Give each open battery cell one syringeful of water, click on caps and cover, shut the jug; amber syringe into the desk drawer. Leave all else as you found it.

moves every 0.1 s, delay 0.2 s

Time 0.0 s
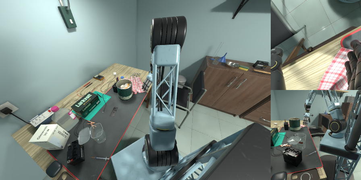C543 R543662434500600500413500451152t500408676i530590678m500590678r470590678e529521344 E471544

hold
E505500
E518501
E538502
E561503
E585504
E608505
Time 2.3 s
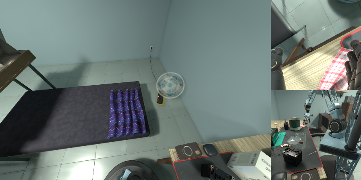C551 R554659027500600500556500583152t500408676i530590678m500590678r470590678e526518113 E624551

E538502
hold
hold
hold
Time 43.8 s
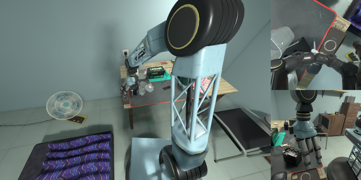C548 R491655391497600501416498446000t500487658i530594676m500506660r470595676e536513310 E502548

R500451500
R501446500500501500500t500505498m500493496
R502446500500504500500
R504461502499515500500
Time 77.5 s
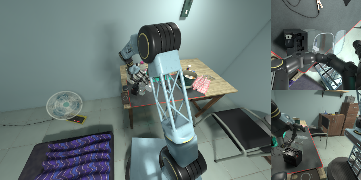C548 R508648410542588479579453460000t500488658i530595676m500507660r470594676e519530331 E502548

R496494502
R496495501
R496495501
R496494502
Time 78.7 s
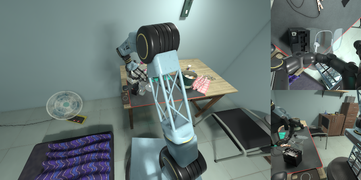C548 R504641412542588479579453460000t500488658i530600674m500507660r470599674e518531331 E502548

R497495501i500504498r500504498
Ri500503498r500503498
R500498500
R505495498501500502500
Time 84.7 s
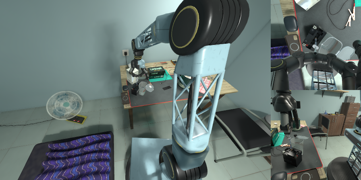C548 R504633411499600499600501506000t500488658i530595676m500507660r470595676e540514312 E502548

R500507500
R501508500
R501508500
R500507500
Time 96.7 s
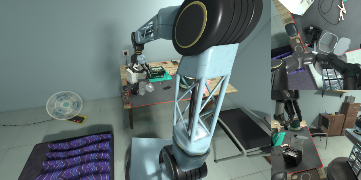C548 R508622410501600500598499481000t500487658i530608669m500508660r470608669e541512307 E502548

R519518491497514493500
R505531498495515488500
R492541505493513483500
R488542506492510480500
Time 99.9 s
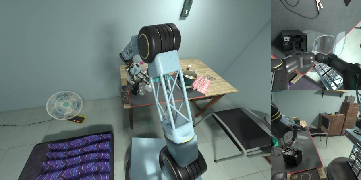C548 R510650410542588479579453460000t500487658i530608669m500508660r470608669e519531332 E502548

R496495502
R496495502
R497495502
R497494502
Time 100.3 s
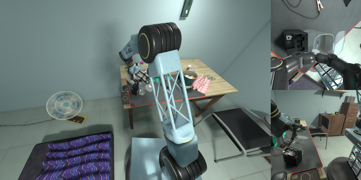C548 R508648410542588479579453460000t500487658i530608669m500508660r470608669e519530331 E502548

R497494502
R496494502
R496495502
R497495502
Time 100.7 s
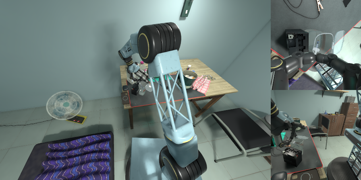C548 R507645411542588479579453460000t500487658i530608669m500508660r470608669e519530331 E502548

R497494502
R496494502
R496494502
R497495502
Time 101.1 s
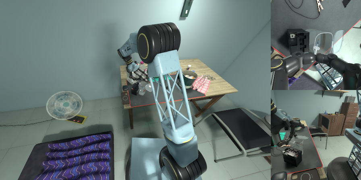C548 R506643412542588479579453460000t500487658i530608669m500508660r470608669e519530331 E502548

R497495502
R496495502
R496494502
R496494502
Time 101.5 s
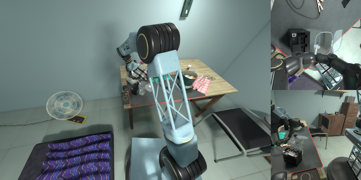C548 R504641413542588479579453460000t500487658i530608669m500508660r470608669e518531331 E502548

R497495502t500503497m500497499
R498497501
R500498500
R505496498501500502500
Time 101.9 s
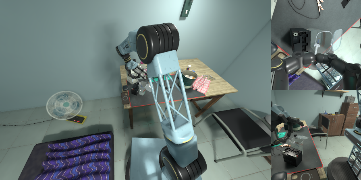C548 R503639413542588479579453460000t500487658i530608669m500508660r470608669e518531331 E502548

R510491496502500503500
R513479494503500507500
R512470493505500510500
R514462493506500512500
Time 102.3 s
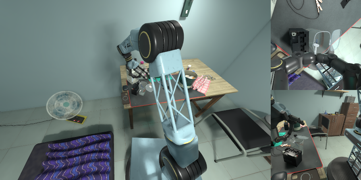C548 R506636412538591481581458459000t500487657i530608669m500509660r470608669e522526327 E502548

R515459492507499513500
R517461492506495515500
R518463491506491516500
R517466491505488515500
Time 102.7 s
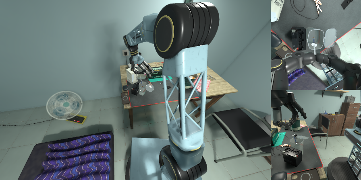C548 R512620409521597491588477459000t500487657i530608669m500509660r470608669e533515312 E502548

R513470492505486514500
R500480496503483510500
R484490501502480506500
R471499505500479502500
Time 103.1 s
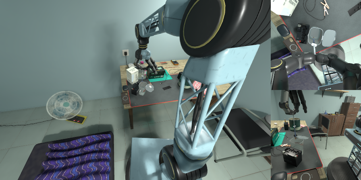C548 R516608407503600500597497476000t500487657i530608669m500509660r470608669e542508299 E502548

R469503505500481500500
R476509504500486500500
R485514502500492500500
R495520501
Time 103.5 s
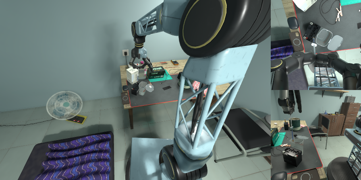C548 R504609408502600501600498503000t500487657i530608669m500509660r470608669e540510302 E502548

R499524501
R500523500
R500517500
R500509500
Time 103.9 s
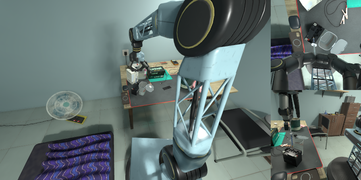C548 R503618408502600500600498505000t500487657i530608669m500509660r470608669e539511305 E502548

hold
hold
hold
R499501499500499498500
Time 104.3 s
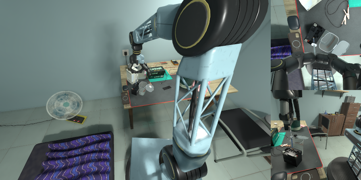C548 R503620409501600501600499505000t500487657i530608669m500509660r470608669e539511306 E502548

R498502499500499496500
R498502499500499496500
hold
hold
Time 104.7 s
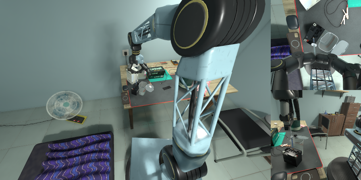C548 R502621408505600501600495506000t500487657i530608669m500509660r470608669e538512306 E502548

hold
hold
R500501499
R501503499499500500500
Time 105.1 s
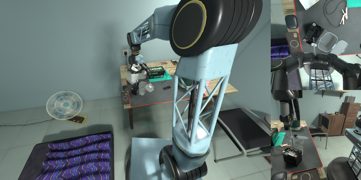C548 R503621408506600501600494506000t500487657i530608669m500509660r470608669e538512306 E502548

R501505499
R500505500
R500504500
R500504500
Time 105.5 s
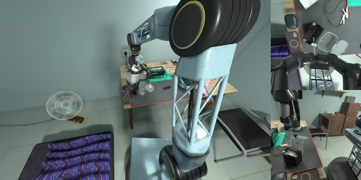C548 R503623408506600500600494506000t500487657i530608669m500509660r470608669e537512307 E502548

hold
hold
hold
R500488499501500500500
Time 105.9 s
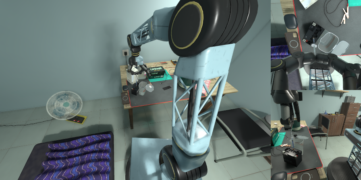C548 R503624408506600500600494506000t500487657i530608669m500509660r470608669e537512307 E502548

R501475499
R504463499501503500500
R510464499500507500500
R523476497500515500500
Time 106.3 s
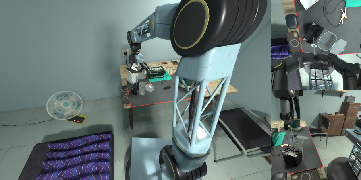C548 R503615408506600501600494505000t500487657i530608669m500509660r470608669e538511304 E502548

R535492495499522500500
R533509496498525497500
R521521499498524494500e499505512
R501535504496521489500
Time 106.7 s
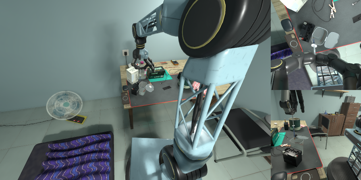C548 R514610406507600499597493478000t500487657i530608669m500509660r470608669e540509300 E502548

R489544508494516485500
R480546510492509482500
R478541510492504481500
R482533509493501483500
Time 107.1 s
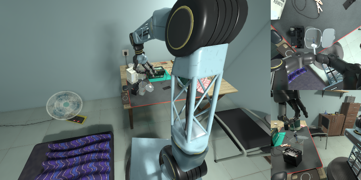C548 R513626408524596488586473457000t500487657i530608669m500509660r470608669e533517315 E502548

R486527507494500487500
R492521504496500492500
R495517502
R498511501500499499500
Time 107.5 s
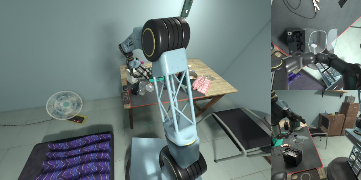C548 R507637411541589479579454460000t500487657i530608669m500509660r470608669e521528328 E502548

hold
R500500500
hold
hold
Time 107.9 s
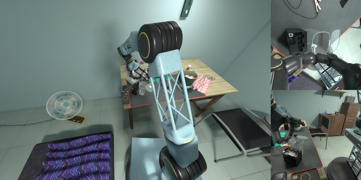C548 R507640411542588479579453460000t500487657i530608669m500509660r470608669e519529330 E502548

hold
R498500501
R497500502
R496500502
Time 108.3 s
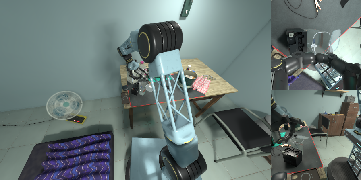C548 R506640411542588479579453460000t500487657i530608669m500508660r470608669e519529330 E502548

R496500502
R496500502
R496500502
R496500501
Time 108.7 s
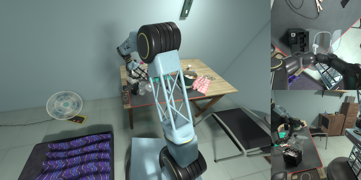C548 R505640412542588479579453460000t500487658i530608669m500508660r470608669e518530330 E502548

R497499501
R498500501
R501500500
hold
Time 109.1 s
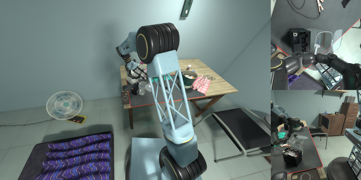C548 R504640413542588479579453460000t500487658i530608669m500508659r470608669e518531331 E502548

hold
hold
hold
hold
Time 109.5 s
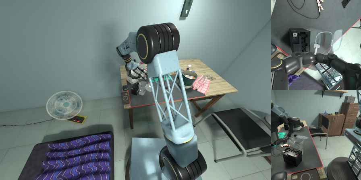C548 R504640413542588479579453460000t500487658i530608669m500508659r470608669e518531331 E502548

R499498500
R498496501500501500500
R497494502
R497495502
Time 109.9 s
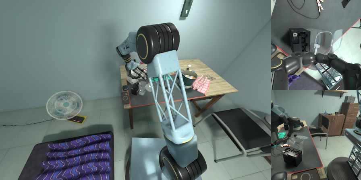C548 R504640413542588479579453460000t500487658i530608669m500508659r470608669e518531331 E502548

R497497501
R499498500
R504494498501500502500
R511487495502500505500
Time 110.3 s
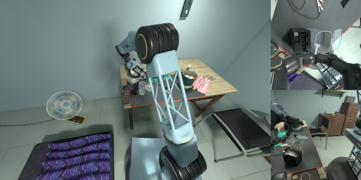C548 R503638413542588479579453460000t500487658i530608669m500508659r470608669e517531331 E502548

R517474491504500509500
R519464490506500512500
R520458490507499513500
R520458490506497514500
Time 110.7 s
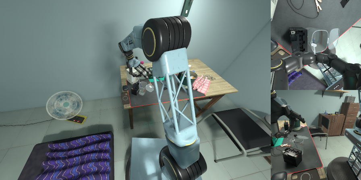C548 R508629410532593484583464458000t500487657i530608669m500509660r470608669e526522322 E502548

R519459491505491514500
R517461492505486514500
R507469494504482512500
R494479498503480510500
